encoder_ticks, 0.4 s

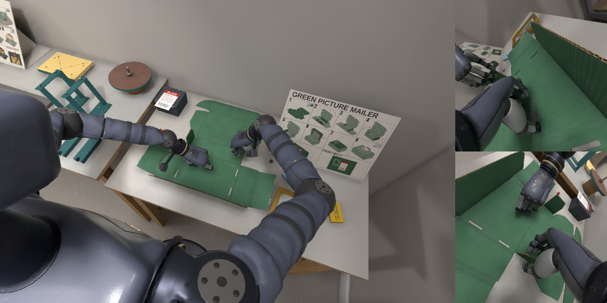R joints 62 31 -82 67 90 -60 -62, 573 -163 75, 5 -24 -97, 0 97 -24, 24, tips 15 27 125, 21 65 125, 4 67 125, -12 67 122, -27 70 109. L joints 59 24 -102 76 95 -22 -53, 489 -4 0, 15 -7 -99, -3 100 -8, 22, tips 17 -21 105, 17 -73 108, 6 -44 74, -10 -40 66, -21 -39 60. Torso joints 809. Base. Camera 81 -221 885, 51 13 -85, 32 -95 4
2758,2405,1113,2809,3075,1366,1341,24,15,27,125,21,65,125,4,67,125,-12,67,122,-27,70,109,2716,2320,882,2913,3131,1796,1444,22,17,-21,105,17,-73,108,6,-44,74,-10,-40,66,-21,-39,60,809,0,0,2048

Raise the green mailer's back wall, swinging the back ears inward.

2754,2396,1115,2789,3078,1367,1328,11,16,39,121,21,59,123,4,64,124,-12,65,122,-27,68,109,2673,2319,906,2886,3172,1801,1369,28,25,-15,112,16,-73,108,6,-44,74,-10,-40,66,-21,-39,60,807,0,0,2048
